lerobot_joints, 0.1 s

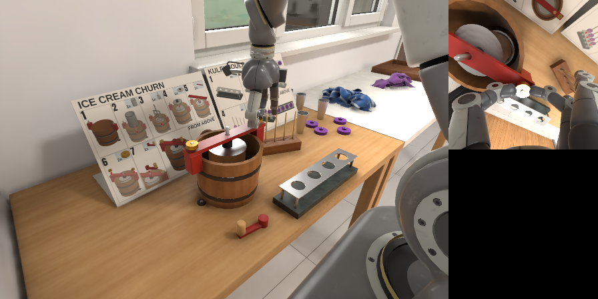R joints 17 30 -16 102 -5 58 9, 536 -271 186, 1 0 -100, 46 -89 0, 22, tips 0 -24 157, 30 106 171, 0 21 159, -30 100 175. Torso joints 751. Camera 102 248 503, 63 -57 -52, -67 -74 -1
{"j1.pos": 17.3, "j2.pos": 29.6, "j3.pos": -15.9, "j4.pos": 101.6, "j5.pos": -5.1, "j6.pos": 58.4, "j7.pos": 9.0, "grip.pos": 14, "thumb_x.pos": 0.0, "thumb_y.pos": -24.3, "thumb_z.pos": 156.9, "index_x.pos": 30.3, "index_y.pos": 106.0, "index_z.pos": 171.4, "middle_x.pos": 0.0, "middle_y.pos": 20.6, "middle_z.pos": 158.7, "ring_x.pos": -30.3, "ring_y.pos": 99.8, "ring_z.pos": 174.7, "t1.pos": 751.2}

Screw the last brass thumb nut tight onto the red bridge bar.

{"j1.pos": 13.5, "j2.pos": 30.2, "j3.pos": -20.8, "j4.pos": 101.6, "j5.pos": -2.2, "j6.pos": 58.8, "j7.pos": 33.0, "grip.pos": 5, "thumb_x.pos": 0.0, "thumb_y.pos": -1.8, "thumb_z.pos": 144.5, "index_x.pos": 30.3, "index_y.pos": 103.1, "index_z.pos": 173.0, "middle_x.pos": 0.0, "middle_y.pos": -12.5, "middle_z.pos": 137.2, "ring_x.pos": -30.3, "ring_y.pos": 99.1, "ring_z.pos": 175.1, "t1.pos": 751.8}
